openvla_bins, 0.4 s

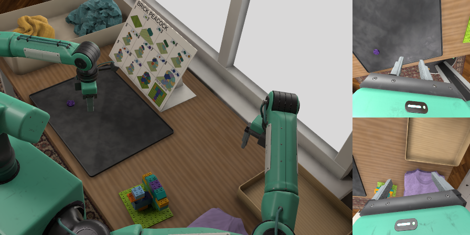R 257 110 1236, -10 68 72, 81 48 -34, 110. L -302 -51 1436, -10 68 73, 23 73 -65, 43. Camera 1225, 10 -68 -73

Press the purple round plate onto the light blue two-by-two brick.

128 128 128 128 128 128 255 86 103 188 128 136 137 100
